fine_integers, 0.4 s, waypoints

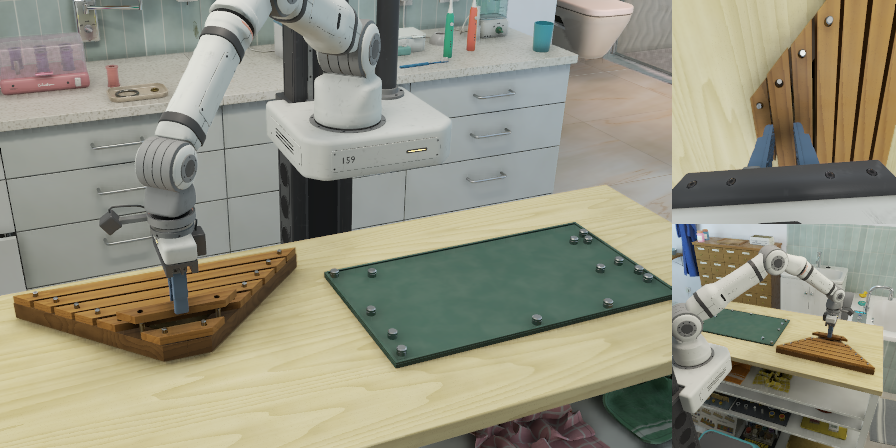R 543 -470 78, 0 0 -100, -100 0 0, 23. Base. Camera 1626 -635 746, -83 32 -45, 36 93 1
54317,-46959,7846,22214,-22184,22,2287,0,0,0

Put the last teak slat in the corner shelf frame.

54402,-46912,7184,22126,-22203,52,5,60,0,0
